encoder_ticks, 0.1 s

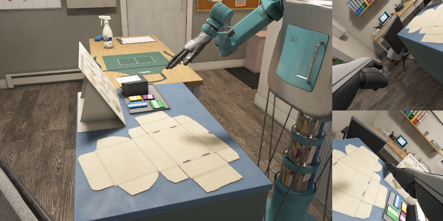R joints 37 30 -34 128 24 -106 46, 440 -174 1085, 0 0 -100, 100 0 0, 31, tips 64 98 77, 26 142 100, 4 148 107. L joints -26 37 56 126 64 -87 -10, 277 502 1066, 0 0 -100, -100 0 0, 0, tips 33 -78 94, 28 -107 124, 5 -41 64. Torso joints 427. Base. Camera 808 801 1430, -23 -86 -45, -97 26 0
2470,2395,1659,3508,2321,840,2575,31,64,98,77,26,142,100,4,148,107,1749,2470,2688,3483,2774,1062,1929,0,33,-78,94,28,-107,124,5,-41,64,427,0,0,2048

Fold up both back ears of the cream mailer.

2470,2395,1659,3508,2321,840,2575,23,57,98,81,27,139,103,4,133,117,1749,2470,2688,3482,2774,1062,1929,0,33,-78,94,29,-110,122,5,-41,63,427,0,0,2048
